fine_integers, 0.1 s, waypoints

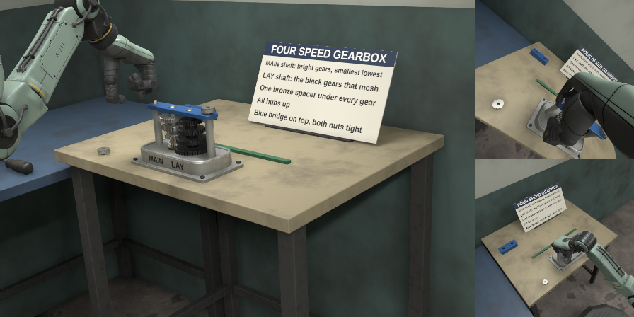R 466 104 145, 0 -2 -100, 100 3 0, 23, tips 22 27 129, 22 85 131, 8 52 89, -13 48 80. Base. Camera -427 -1104 494, 67 67 -32, 69 -72 -6
46577,10435,14454,21791,22475,-172,2274,2178,2707,12884,2231,8542,13060,788,5239,8918,-1324,4817,7964,0,0,0

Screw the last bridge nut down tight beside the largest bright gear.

44897,16864,10219,21247,23117,-20,2357,2138,2648,12915,2225,8535,13063,789,5275,8882,-1326,4817,7976,28,0,5
